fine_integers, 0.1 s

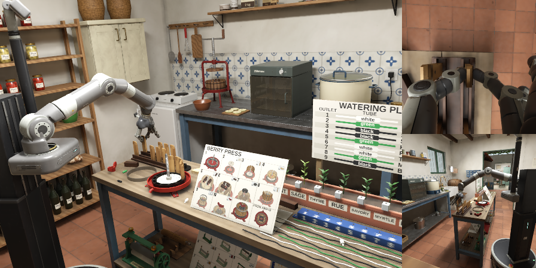R 294 715 124, -28 26 -92, 57 82 6, 5, tips 0 -15 175, 30 103 173, 0 14 178, -30 104 173. Base. Camera 1025 -1343 799, -16 94 -30, 99 14 -8
29384,71482,12410,-8096,-26579,-2369,490,0,-1456,17512,3034,10294,17250,0,1364,17781,-3034,10395,17281,0,0,0

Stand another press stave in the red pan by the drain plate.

29416,71219,13406,-8030,-26596,-2342,0,0,954,16227,3034,9749,17525,0,-2383,15543,-3034,10814,16975,5,1,1
